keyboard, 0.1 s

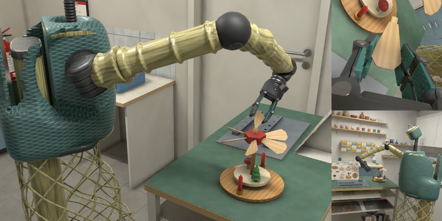R 361 608 1388, -52 71 -48, -85 -47 23, 42. Base. Camera 1667, -1 39 92, 100 2 0

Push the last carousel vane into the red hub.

> a5 r2 s21 k1 j3 x10
